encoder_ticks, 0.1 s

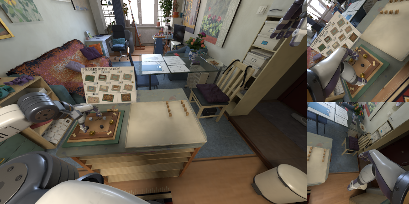R joints 125 30 -80 73 -94 98 -137, 590 -162 543, 0 0 -100, 100 0 0, 96, tips 15 -12 123, 21 106 124, 4 106 125, -13 107 122, -28 104 102. L joints 93 130 -91 144 73 -60 29, 286 445 184, -1 0 -100, -98 -19 1, 83, tips 14 2 124, 24 -96 125, 6 -96 125, -10 -40 65, -21 -39 60. Torso joints 716. Base. Head 25 41. Camera 125 34 595, 68 32 -66, 42 -91 0
3475,2388,1133,2881,980,3163,489,96,15,-12,123,21,106,124,4,106,125,-13,107,122,-28,104,102,3109,3523,1016,3685,2878,1364,2381,83,14,2,124,24,-96,125,6,-96,125,-10,-40,65,-21,-39,60,716,0,0,2048,2330,2517

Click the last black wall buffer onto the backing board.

3474,2388,1133,2882,980,3162,490,96,15,-12,123,21,106,124,4,106,125,-13,107,122,-28,104,102,3116,3524,1017,3685,2890,1356,2378,83,15,2,124,24,-96,125,6,-96,125,-10,-40,65,-21,-39,59,717,0,0,2048,2330,2517
